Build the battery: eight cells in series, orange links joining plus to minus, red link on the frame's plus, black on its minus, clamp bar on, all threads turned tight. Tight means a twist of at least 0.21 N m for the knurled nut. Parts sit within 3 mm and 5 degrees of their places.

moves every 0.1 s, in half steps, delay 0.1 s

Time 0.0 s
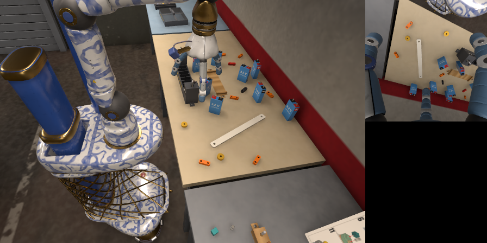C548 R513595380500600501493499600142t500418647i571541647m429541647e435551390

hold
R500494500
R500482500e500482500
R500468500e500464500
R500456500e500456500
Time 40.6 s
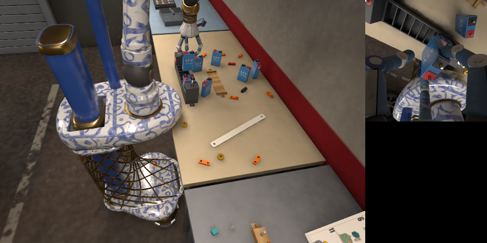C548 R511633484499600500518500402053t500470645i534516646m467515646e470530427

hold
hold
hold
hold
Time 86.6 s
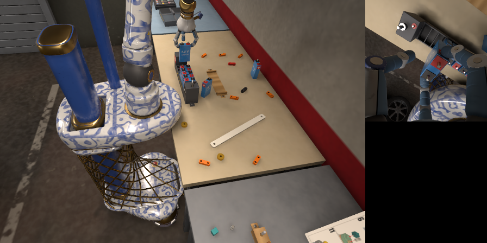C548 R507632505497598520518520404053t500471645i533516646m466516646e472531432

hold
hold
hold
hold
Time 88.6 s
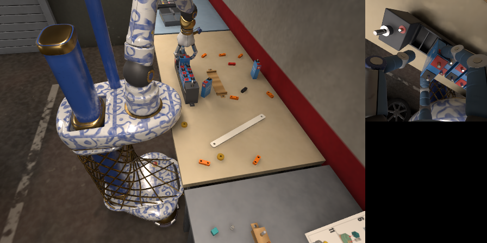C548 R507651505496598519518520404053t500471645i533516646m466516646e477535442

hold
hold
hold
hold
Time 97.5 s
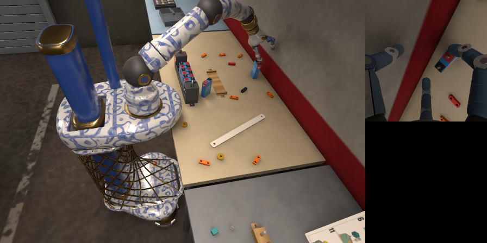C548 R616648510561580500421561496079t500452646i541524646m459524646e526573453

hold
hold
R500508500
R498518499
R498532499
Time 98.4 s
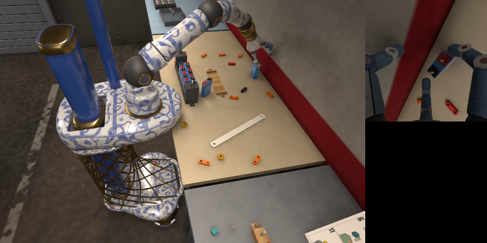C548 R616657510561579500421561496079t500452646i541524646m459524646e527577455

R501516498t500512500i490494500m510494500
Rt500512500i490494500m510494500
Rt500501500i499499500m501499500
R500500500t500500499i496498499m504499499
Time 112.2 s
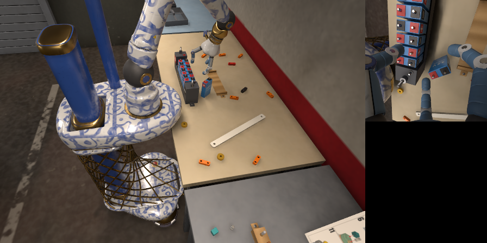C548 R529647476469594517590535474079t500452646i541524646m459524646e492537435

R521512466503554526500
R513508477501538519500
R508506486500522513500
R504502493500510506500
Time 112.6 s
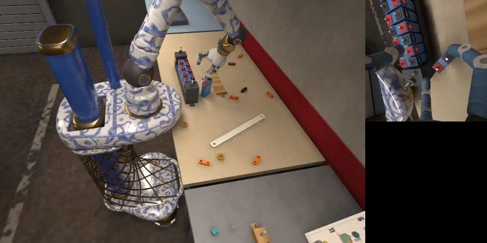C548 R533649470463587532567549445079t500452646i541524646m459524646e499539432

hold
R500500500
hold
hold
R500508500
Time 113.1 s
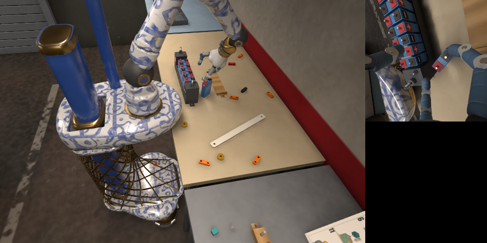C548 R534649470462586533565550443079t500452646i541524646m459524646e501540432

R500518500
R502530501
R502540501501500498500
R500538500
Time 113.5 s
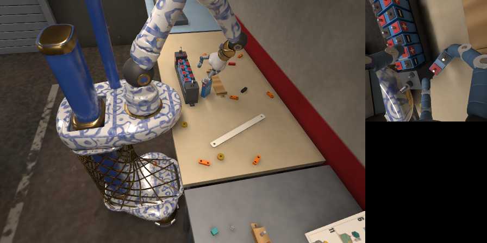C548 R534654470462586533565550443079t500452646i541524646m459524646e503541433

R500530500t500503500i498499500m502499500
R500524500t500508500i493496500m507496500
R500516500t500512500i490494500m510494500
Rt500512500i490494500m510494500
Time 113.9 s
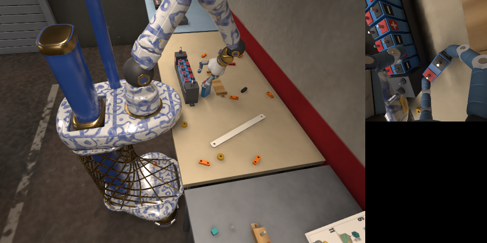C548 R534661470462587533565550443070t500458646i538522647m463521646e507544434

Rt500500501i499499500m501500500
Rt500500499i496498499m504499499
Rt500501499i493497498m507497498
Rm508496498
Rt500505499i490495498m510495498
hold
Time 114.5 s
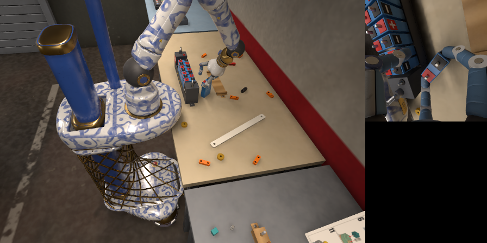C548 R534662470462587533565550443059t500465646i534518646m466518646e508545434

hold
hold
hold
hold
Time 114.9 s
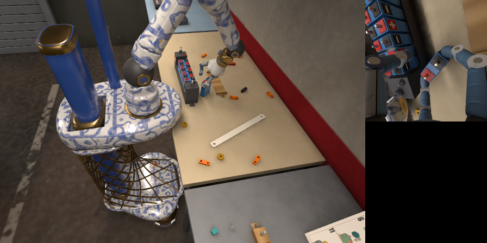C548 R534662470462587533565550443055t500469645i534517646m466517646e508545435

R500486500
R499472502500498500500
R496450505500490500500
R492430514500480500500
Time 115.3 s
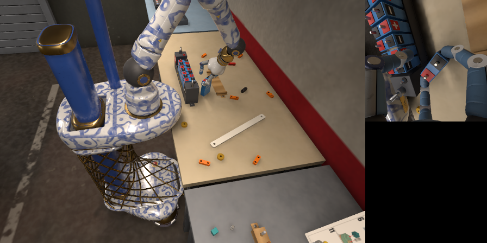C548 R534659470462587533566550443055t500469645i534517646m466517646e506543434

R484418526500462500500
R478418537500444500500
R473428548500428500500
R467440555499418502500
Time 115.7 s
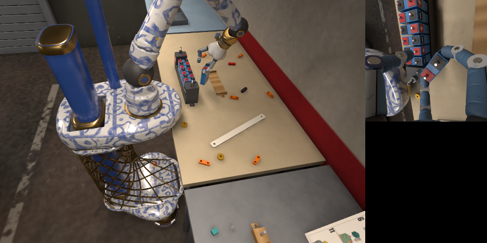C548 R530642475455587521579550464055t500469645i534516646m466516646e499540434

R464450558499412502500
R464458558500412500500
R462468556500414500500
R462472556499412502500
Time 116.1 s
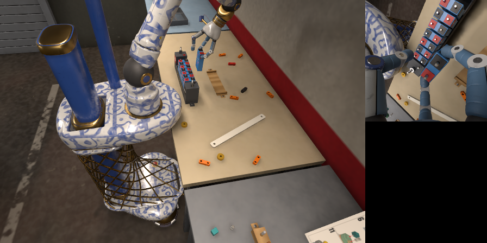C548 R523631486452587489585550519055t500469645i534516646m466516646e499543443

R462476556499414502500
R460480555500414500500
R461484553500414500500
R461488553500414500500
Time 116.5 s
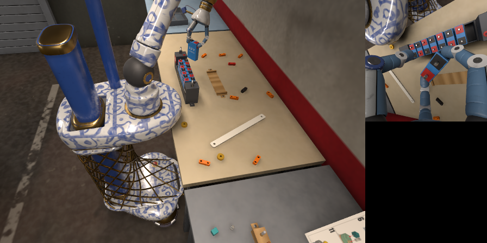C548 R515626498469586460554550568055t500469645i534516646m466516646e496548455

R463496554502416501500
R465504546502422501500
R473518536500438500500
R480528525501456498500
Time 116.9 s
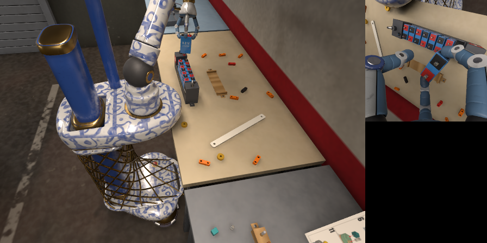C548 R508625509498586449502551586055t500469645i534516646m466516646e490551464

R490526514501476498500
R494520505502490501500
R500510500
hold
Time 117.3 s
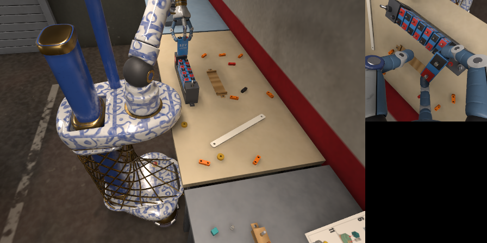C548 R505631513510586450483551585055t500469645i534516646m466516646e488553467

R500498500
hold
hold
hold
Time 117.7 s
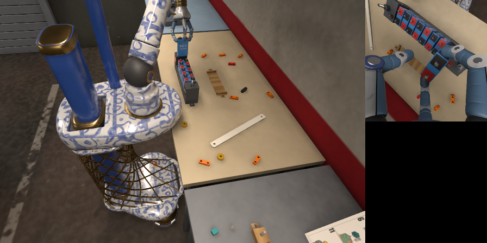C548 R506631513509586450484550585055t500469645i534516646m466516646e488553467

hold
hold
hold
hold
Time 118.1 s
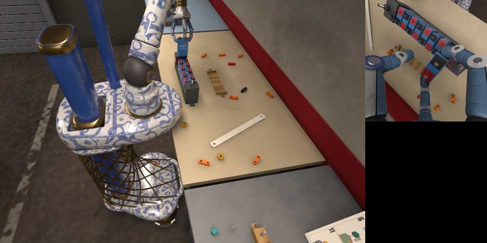C548 R506631513509586451484550585055t500469645i534516646m466516646e488553467

hold
hold
hold
hold
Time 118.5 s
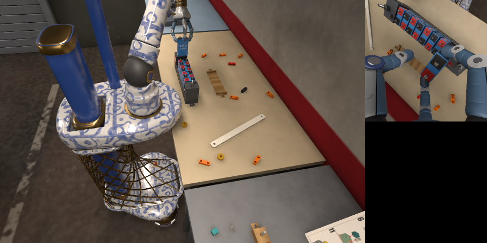C548 R506631513509586451484550585055t500469645i534516646m466516646e488553467

hold
hold
hold
hold
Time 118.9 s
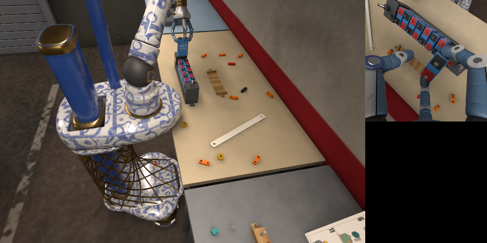C548 R506631513509586451484550585055t500469645i534516646m466516646e488553467

R500508500
R500522500500502500500
R502542501
R500558500
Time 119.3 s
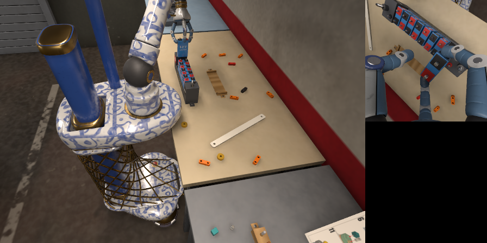C548 R506634513509586450484551585055t500469645i534516646m466516646e488554468

R500560500
R500552500
R500538500
R500522500
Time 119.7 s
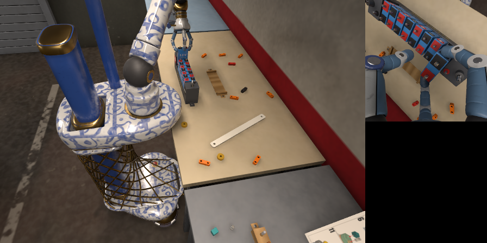C548 R506646513509586450484551585055t500469645i534516646m466516646e490558471

R500508500
hold
R501498498
hold
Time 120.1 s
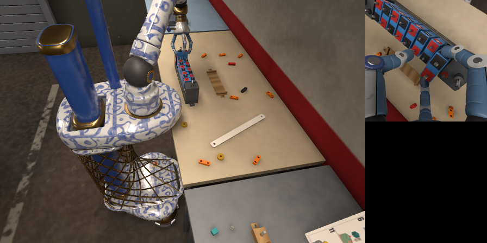C548 R506650513509586450484551585055t500469645i534516646m466516646e491559472

hold
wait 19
R498498499
R498500499
R498504501
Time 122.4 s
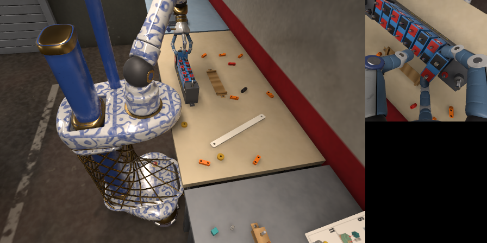C548 R506650513509586450484551585055t500469645i534516646m466516646e491559472

R500508500
R500514500
R501520498
R501526498
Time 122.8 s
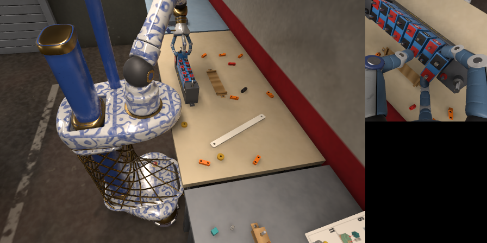C548 R506652513509586450484551585055t500469645i534516646m466516646e491560473

R501530498
R500526500
R498518499
R498508499
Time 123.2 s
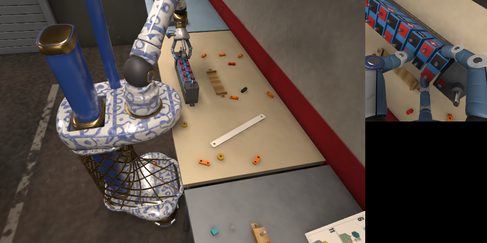C548 R506658512509586450484551585055t500469645i534516646m466516646e492562474

hold
R500498500
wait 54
R500500500
Rt500498501i493499499m507499499
R500500500t500491502i500503500m500503500
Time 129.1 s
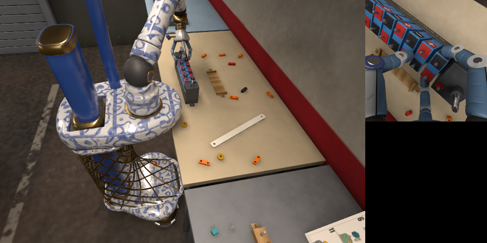C548 R506660512509586450484551585055t500469645i534516646m466516646e492563475

Rt500486501i505506500m495506500
Rt500488501i506507500m494507500
R500498500i506506500m494506500
R501488498i503503500m497503500
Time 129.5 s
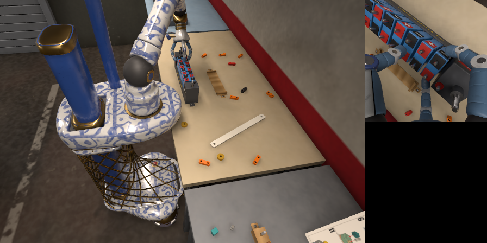C548 R506660512509586450484550585073t500455647i538522647m462522646e492563475

R501472498t500498500i502501500m498501500
R502454499
R509442497501500498500
R529446488503502497500t500499500
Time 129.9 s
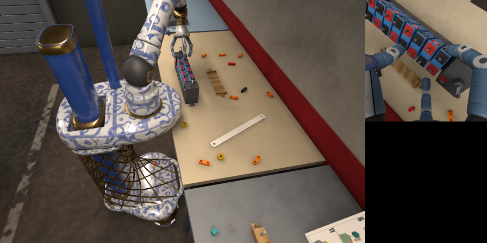C548 R506652512509587451484550585078t500453647i541524647m459524646e491560473

R549456477507506498500
R575472466511510499500
R594488457513512498500
R604502454514512496500
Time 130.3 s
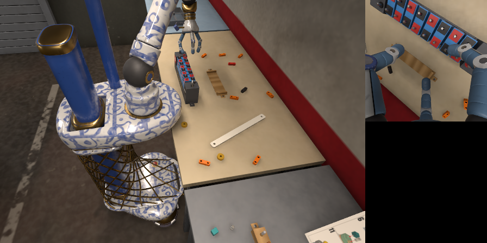C548 R519644506508590456490544589079t500452647i541524647m459524646e493554465

R606512453516512496500
R606516455516514496500
R608520453516514496500
R608526453515514498500
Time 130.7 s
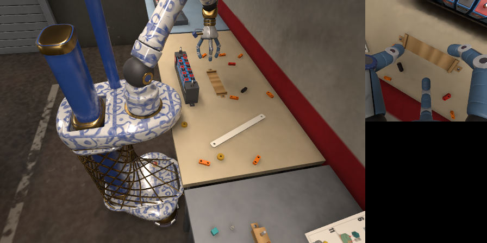C548 R543647496506594466501534594079t500452647i541524647m459524646e501551456

R604526454515512498500
R604528454515512498500
R604528454515514498500
R606530453515514498500
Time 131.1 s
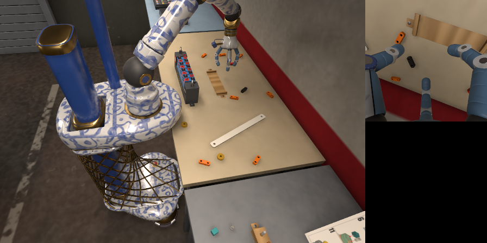C548 R566654486503597476510523597079t500452647i541524647m459524646e512555449

R606530455515514498500
R604530454515514498500
R606532455515516500500
R601530455515514500500
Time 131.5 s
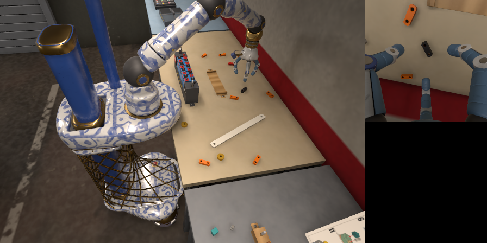C548 R589660476501599487521513597079t500452647i541524647m459524646e525564443

R597528456515514500500
R582524462513512500500
R565520472509508498500
R543512482506506500500
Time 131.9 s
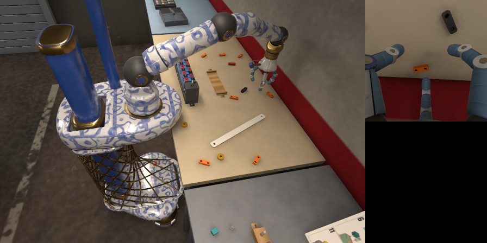C548 R608666467499600496530504595079t500452647i541524647m459524646e537580437

R526506489504504499500
R514504496
hold
hold
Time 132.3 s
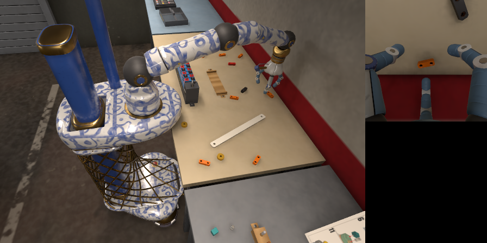C548 R614668465499600499532501595079t500452647i541524647m459524646e540589435

hold
R498508499
R498518499
R501534498
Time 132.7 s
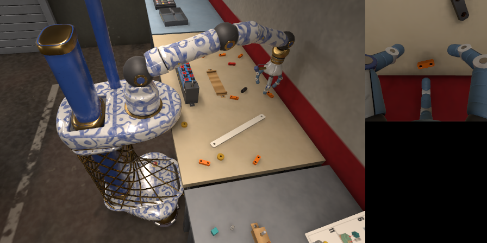C548 R613669465500600499532501595079t500452647i541524647m459524646e540588436

R501544498
R500542500
R500532500
R500522500
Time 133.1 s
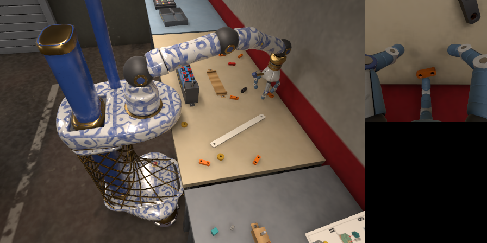C548 R613678465499600499532501595079t500452647i541524647m459524646e541593436

R500514500
R500508500
Rm499501501
R492506500
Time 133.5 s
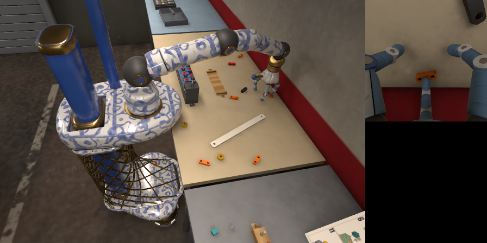C548 R614680465500600499532501595078t500452647i541524647m460523646e542594436

R482506497
R478506497m499501501
R478506497
R478506497m503499501
